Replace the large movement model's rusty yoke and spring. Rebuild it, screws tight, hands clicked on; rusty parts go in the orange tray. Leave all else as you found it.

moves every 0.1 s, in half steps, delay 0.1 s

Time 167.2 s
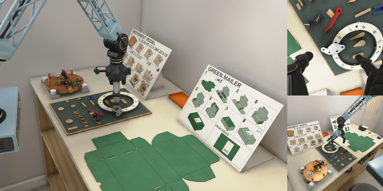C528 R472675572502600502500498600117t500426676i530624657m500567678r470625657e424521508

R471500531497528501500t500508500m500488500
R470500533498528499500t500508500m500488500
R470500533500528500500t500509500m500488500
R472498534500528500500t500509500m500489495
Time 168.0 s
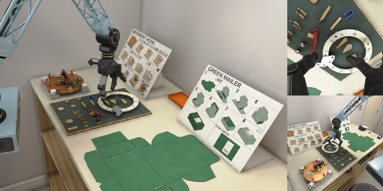C528 R461675585501600499539500592071t500443676i530624657m500538666r470625657e417521520

R470500533500528500500t500510495m500490496
R473500532500528500500t500511490m500490499
R473500532499528502500t500511485m500490500
R472500534499528502500t500511486m500495500
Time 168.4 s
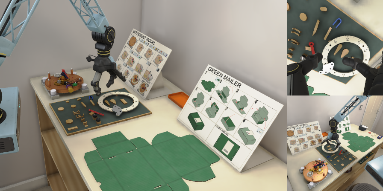C528 R455674592500600498557501582046t500457670i530624657m500526660r470625657e413522525

R472500534499528502500t500510491m500496500
R470498533500528500500t500508496
R471498531500528500500t500507499
R473500532500528500500t500506500
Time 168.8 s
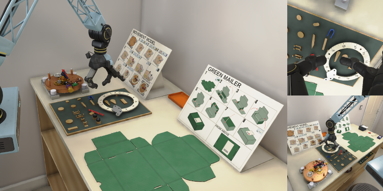C528 R448675599499600498574502567029t500469657i530624657m500521660r470625657e410522530

R472500534499528502500t500506500
R472500534499528502500t500505500
R473500532499528502500t500505500
R471500531499530502500t500499500m500499500
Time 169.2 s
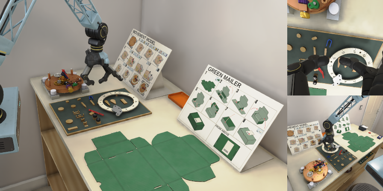C528 R443675605498600497585503553023t500474658i530624657m500521660r470625657e406524535

R470500533499530502500t500501499i500497503m500495498r500498502
R472500534500528500500t500502500i500501500m500500501r500499500
R472500534502528501500t500502500i500500501m500498500
R473498532502528501500t500502501i500501499m500502501r500501499
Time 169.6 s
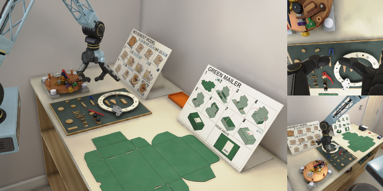C528 R437675612496600497594504534020t500476657i530624658m500519660r470623659e403525540

R473498532501528503500r500505496
R470500533499528502500i500501499m500502500r500505496
R470500533499528502500i500504496
R473500532500528500500
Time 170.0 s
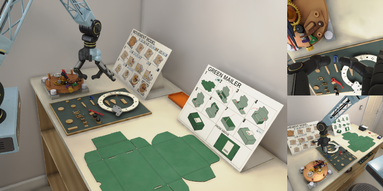C528 R431675618495600498599505515020t500477658i530621660m500520660r470625657e399526544

R473500532502530501500
R471500531502530501500i500504496
R471500531501528503500i500503497
R473498532501528503500
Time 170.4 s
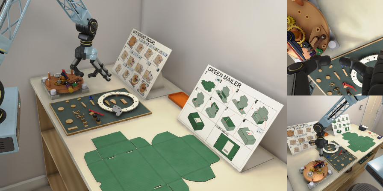C528 R426675625494600500600506494020t500477658i530622660m500521660r470623658e395527547

R473500532500528500500
R472500534500528500500
R471502531502528501500
R477508527502524501500i500503497
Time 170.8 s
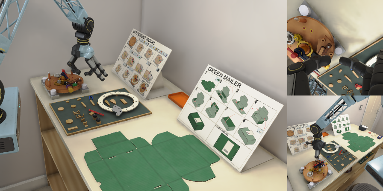C528 R420675632493600501596507474020t500477658i530621660m500521660r470623658e391529551

R482514521502520501500
R487520514
R495522507500504500500i500503497
R498518499500502500500
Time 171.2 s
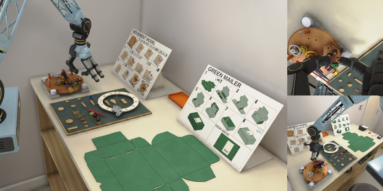C528 R417678636493600502593507463020t500477658i530620661m500521660r470623658e389531555

R498514499
Ri500503497
R501502498
Ri500503497
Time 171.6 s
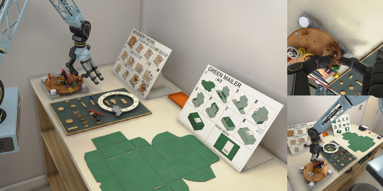C528 R416680636493600502592507463020t500477658i530619662m500521660r470623658e389532555

Ri500503497
Ri500503497
R500504500
R500514500i500505496
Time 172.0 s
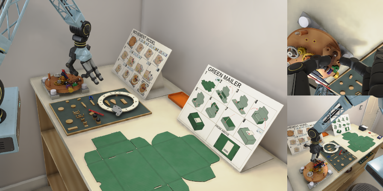C528 R417680635493600503592507463020t500477658i530616665m500521660r470623658e389532555

R499522502
R497524501
R498520499i500505496
R501516498i500505496
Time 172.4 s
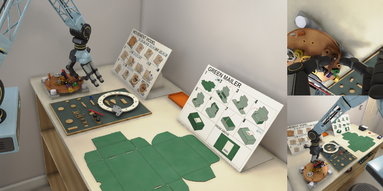C528 R416685636493600502592507463020t500477658i530621661m500521660r470623658e390534558

R501510498
R500504500
hold
Rt500501500m500498500
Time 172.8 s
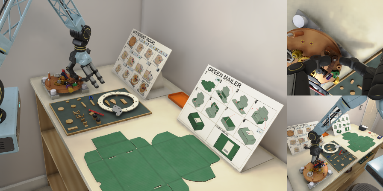C528 R416686636493600503592508463020t500478657i530625657m500521660r470623658e390535558

Rt500504500m500495500
hold
Rt500504501m500495500
Rt500503501m500495500
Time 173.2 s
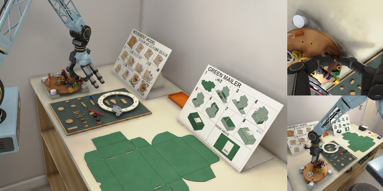C528 R416686636493600503592508463012t500481657i530625657m500516660r470623658e390535558

Rt500500501m500499500
Rt500503497i500497502m500492496r500499500
Rt500509494i500493506m500484490r500496503
Rt500513491i500493506m500478486r500493506
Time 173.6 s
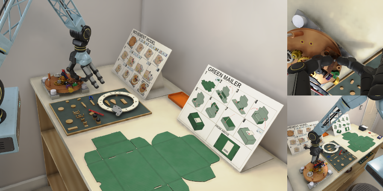C528 R416686636493600503592507463010t500481658i530622659m500515660r470619662e390535558

Ri500492506r500493505
Rt500515491i500492506m500477486r500494504
Ri500492506r500495504
Ri500492505r500492505
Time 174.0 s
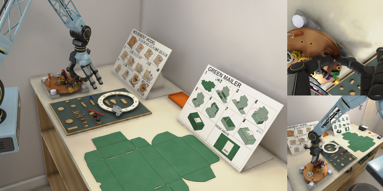C528 R416686636493600503592507463010t500481658i530613666m500515660r470611668e390535558

Ri500492505r500492505
R500496500i500492505r500495503
R500490500i500492505r500496502
R500482500i500492504r500496502
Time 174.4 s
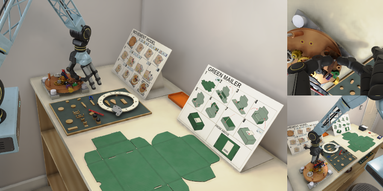C528 R416685636493600503592507463010t500481658i530603672m500515660r470604672e390535558

R500480500
R505480502r500496502
R516484509i500496501r500496502
R527484514
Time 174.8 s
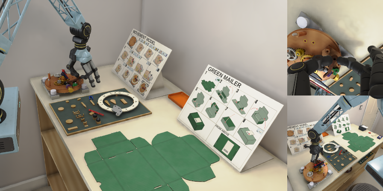C528 R418681637493600503593507463010t500481658i530596676m500514660r470599675e390533556

R533484514
R535480515
R532476512r500498500
R523478508
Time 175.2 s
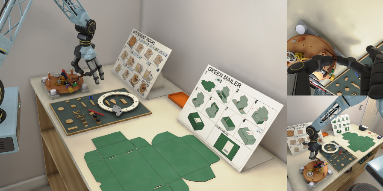C528 R424678639493600503592507463010t500481658i530594676m500514660r470597676e393534557

hold
Rt500515490m500477486r500499501
hold
hold
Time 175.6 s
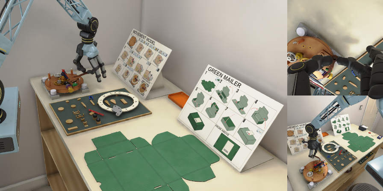C528 R425676640493600503592507463010t500481658i530594676m500514660r470596676e393534556

R515488487500510500500
R533478471501522498500
R559480445501540498500
R576492426500554496500
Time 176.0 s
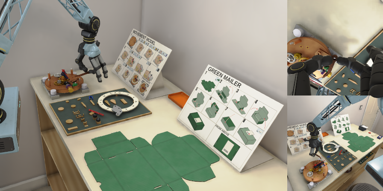C528 R431673635494600504586507450010t500481658i530594676m500514660r470595677e393531553

R587500416497564497500
R587500416498566495500
R590498415498566495500
R590498415498564495500
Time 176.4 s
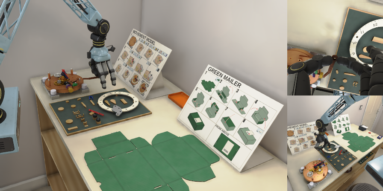C528 R452673616500600504551504414010t500481658i530594676m500514660r470595677e394528548

R589498417497564497500
R589498417495564496500
R589500417495564498500
R589500417495564498500
